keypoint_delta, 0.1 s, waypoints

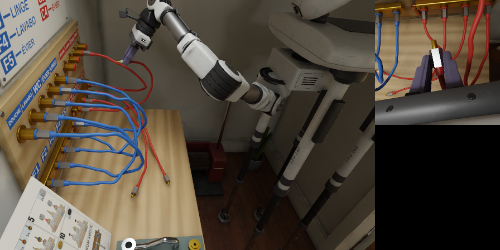R -183 366 850, -49 86 -16, -29 1 96, 18. Camera 709, 7 60 80, 99 -12 0

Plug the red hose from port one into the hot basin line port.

R410498483486498531502498497
